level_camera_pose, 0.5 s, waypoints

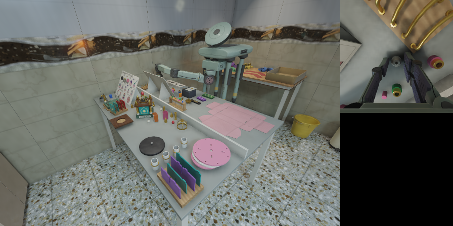R -161 638 1821, 0 100 0, 13 0 99, 36. Base. Camera 663, -2 51 86, 100 4 0
R460659705500600500513500599036 B500500500

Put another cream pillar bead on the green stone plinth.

R460660705500600500514500599014
